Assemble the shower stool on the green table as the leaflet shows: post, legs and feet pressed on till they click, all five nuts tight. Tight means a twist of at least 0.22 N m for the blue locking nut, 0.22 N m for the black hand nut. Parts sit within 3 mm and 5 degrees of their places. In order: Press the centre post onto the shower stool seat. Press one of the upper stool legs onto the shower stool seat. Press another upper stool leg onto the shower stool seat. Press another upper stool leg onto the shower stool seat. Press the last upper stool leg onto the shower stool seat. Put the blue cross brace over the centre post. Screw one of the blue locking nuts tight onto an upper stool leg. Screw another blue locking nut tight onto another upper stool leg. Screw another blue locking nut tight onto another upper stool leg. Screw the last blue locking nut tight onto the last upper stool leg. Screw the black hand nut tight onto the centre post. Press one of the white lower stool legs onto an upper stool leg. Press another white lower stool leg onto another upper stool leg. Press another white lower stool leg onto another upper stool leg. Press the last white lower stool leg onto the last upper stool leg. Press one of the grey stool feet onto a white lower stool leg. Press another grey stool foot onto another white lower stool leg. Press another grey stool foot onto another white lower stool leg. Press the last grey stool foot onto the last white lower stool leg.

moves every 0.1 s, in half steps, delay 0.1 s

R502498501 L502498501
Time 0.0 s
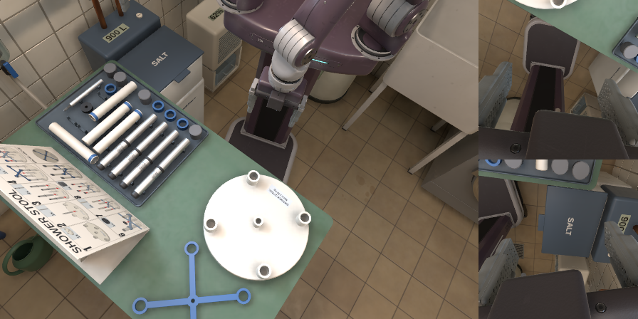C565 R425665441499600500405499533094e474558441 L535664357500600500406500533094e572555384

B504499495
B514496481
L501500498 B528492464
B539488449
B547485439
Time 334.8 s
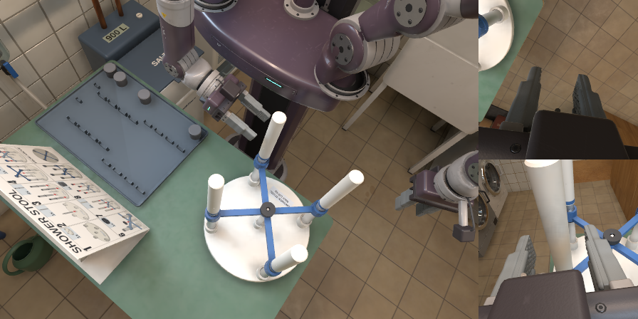C565 R527661344579531447446493416054e483574383 L608663300500600500596500473036e592546332

R464576517502506536500
R459582523505504537500
R457582529507504538500
R455580537509500539500
R455580543510498537500e496524509 Le498500499
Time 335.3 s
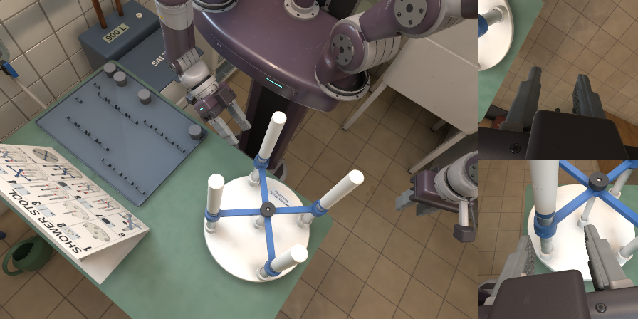C565 R517680349562555445447477418054e481579384 L608663300500600500596500473036e592546332

R450578548515494535500e490526507
R447576551518492534500e486526507 Le499502502
R444574554519490532500e478526499
R440572557522486529500e469530491 Le500502500
R436572561524484526500e459532489 Le501500498
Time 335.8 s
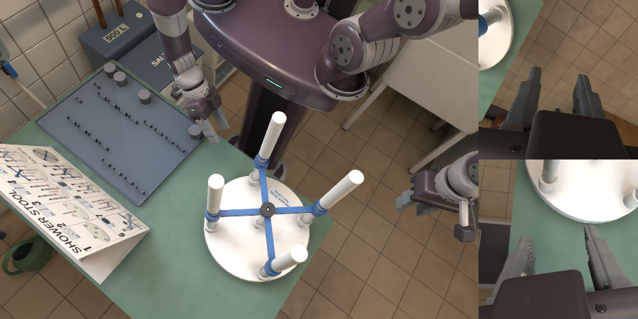C565 R504701361545578456460473412054e477587385 L609663300500600500596500473036e591546333

R433570562525482522500e454536495 Le502498496
R431568563525478518500
R433566562525476513500
R446564557524476506500
R460558546521476498500
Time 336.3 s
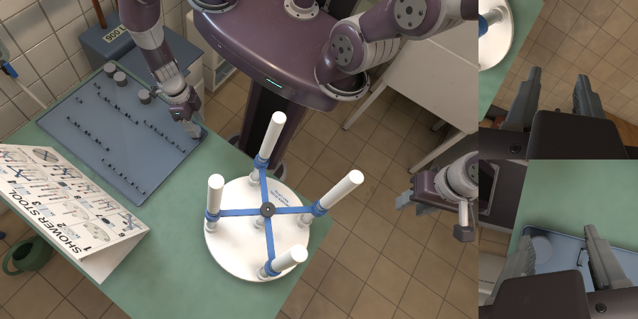C565 R488719376537591481481488403054e463598384 L608663300500600500596500473036e592546332

R479542528514480493500
R496526514508486492500
R504512506
hold
R501498503502500501500
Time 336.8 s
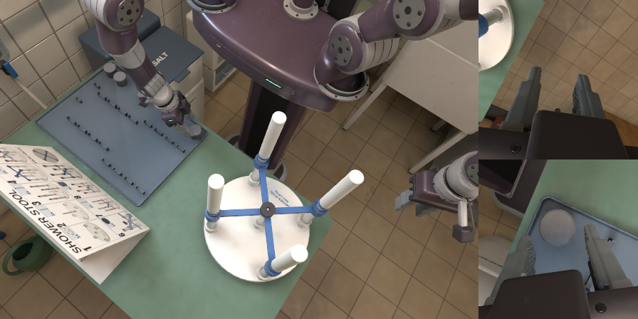C565 R483729383543590497496499400054e452609379 L608663299500600500596500473036e592546332

hold
R499500502500500500500
hold
hold
R505510502
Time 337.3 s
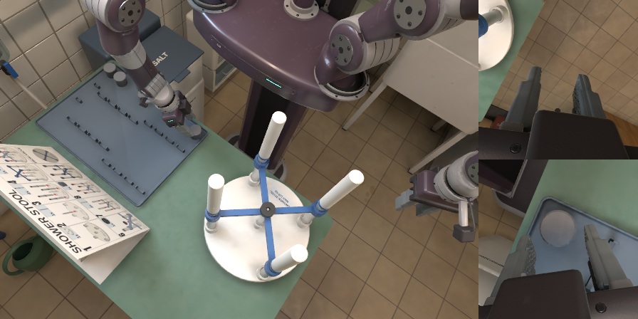C565 R483730383542591498496499400054e452609378 L608663300500600500596500473036e592546332

R510522502
R514532502
R517536501
R514530502
R510520502
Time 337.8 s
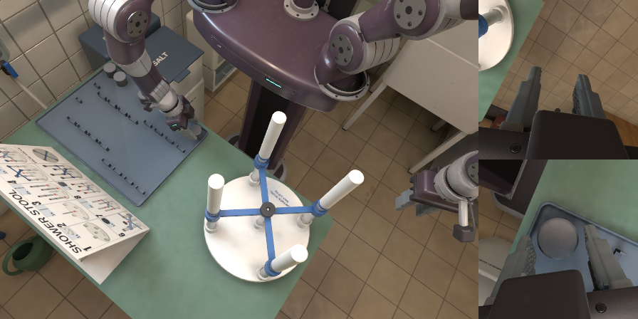C565 R486736383542590498496500400054e455615377 L608663300500600500596500473036e592546332

R505510502
hold
hold
hold
R499498502500500500460
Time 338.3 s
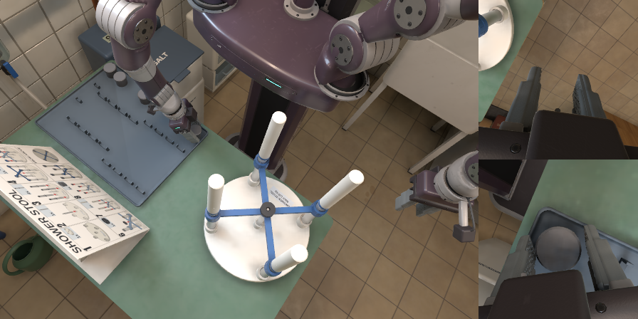C565 R487739383542591498496499400054e457618377 L608663300500600500596500473036e592546332

R499498502500500500460
R499500502500500500460
R499500502500500500490
R501488503500500500490
R501466503500500500490
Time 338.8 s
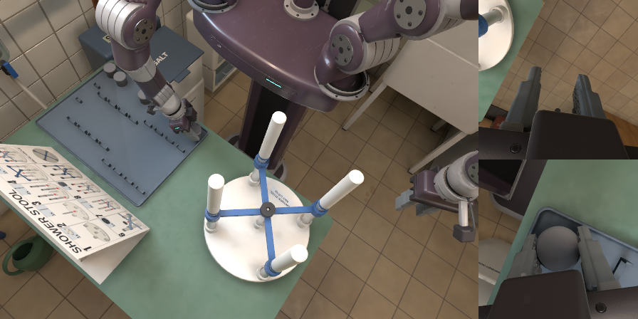C565 R487739383542591498496500400041e456618377 L608663300500600500596500473036e592546332

R500450500
R502446495497504501500
R504448482496512505500
R505454463494522508500
R504460451493530512500
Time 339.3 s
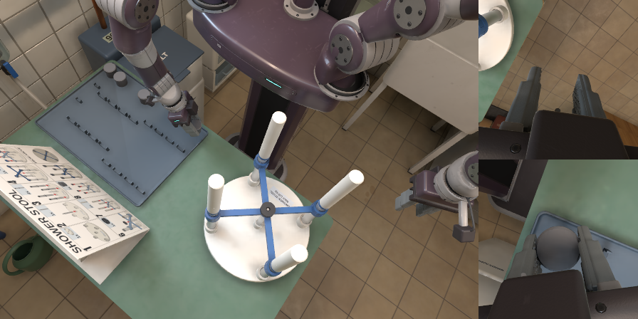C565 R488726380539592494490497401041e459606378 L608663300500600500596500473036e592546332

R502466446490534513500
R496468444490534513500
R492468444493534512500
R489468441495534511500
R488468438495534511500
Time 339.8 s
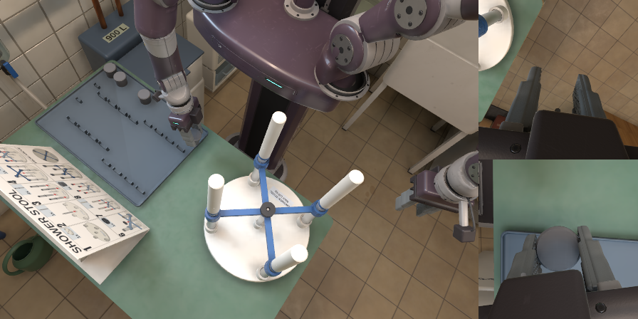C565 R487717364523595477461488409041e473594379 L608663300500600500596500473036e592546332

R488466433494536508500
R489464430495538507500
R490460423495538507500
R492458418496536505500
R492452414496534505500
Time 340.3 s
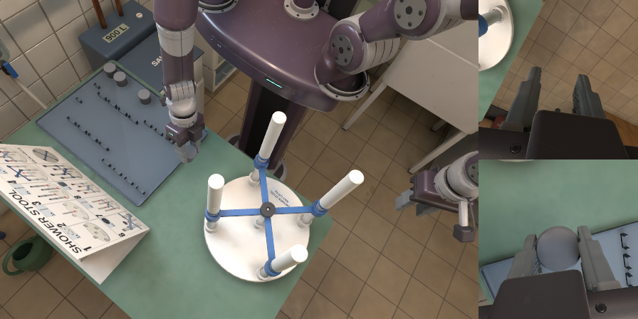C565 R485708345507595468434481428041e483586378 L608663300500600500596500473036e592546332

R489446410497534503500
R484442408495532502500
R480440412494528504500
R474436416496524505500
R468432418496522505500
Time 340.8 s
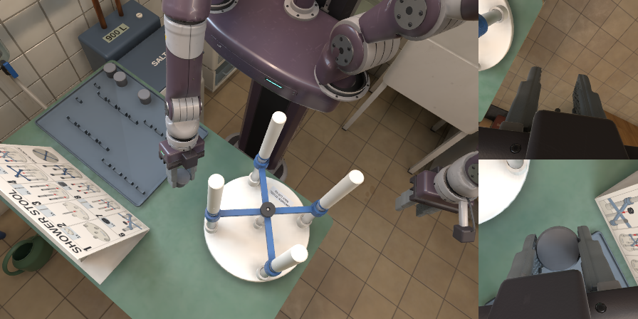C565 R482695323495594465417477449041e489579375 L608663299500600500596500473036e591546332

R465432421496520505500
R462428422495518507500
R465424426495516507500
R471422428494514504500
R481418430493512501500
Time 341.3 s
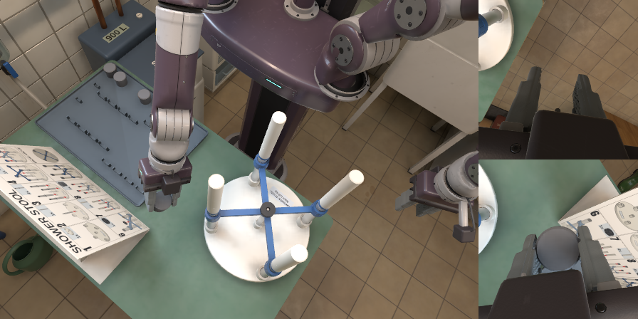C565 R472675300484592464410471466041e488574371 L608663299500600500596500473036e591546332

R496416430492510499500
R516416435492508494500
R534418438491506491500
R550422446491502490500
R566426455492500488500
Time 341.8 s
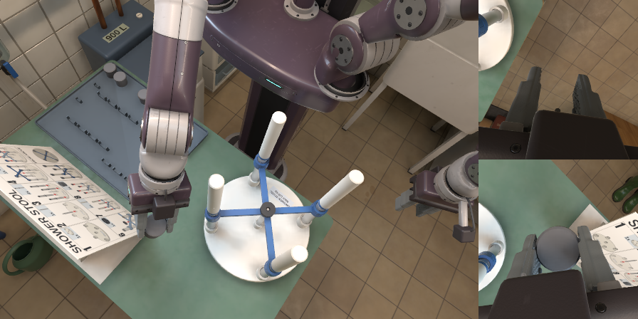C565 R475653282485590459407473475041e490571368 L608663299500600500596500473036e591546332

R577432464495500487500
R586438473498498486500
R594446480498498486500
R600452487498498486500
R604462491499498487500
